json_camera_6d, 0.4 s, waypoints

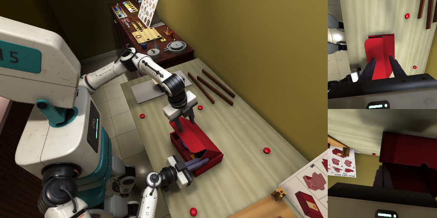R 184 229 808, 87 -21 44, -46 -63 62, 2. L 101 72 796, 27 58 77, 81 -57 15, 52. Base. Camera 874, -11 -67 -74
{"right": {"position": [0.184, 0.229, 0.808], "rotation": [-0.149, 0.747, 0.647, -0.462, -0.632, 0.623], "gripper": 0.002}, "left": {"position": [0.101, 0.072, 0.796], "rotation": [-0.524, -0.581, 0.622, 0.809, -0.569, 0.150], "gripper": 0.052}, "base": [0.000, 0.000, 0.000]}

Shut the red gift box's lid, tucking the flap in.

{"right": {"position": [0.185, 0.228, 0.807], "rotation": [-0.158, 0.748, 0.645, -0.458, -0.634, 0.623], "gripper": 0.004}, "left": {"position": [0.112, 0.098, 0.831], "rotation": [-0.524, -0.583, 0.621, 0.810, -0.566, 0.153], "gripper": 0.052}, "base": [0.000, 0.000, 0.000]}
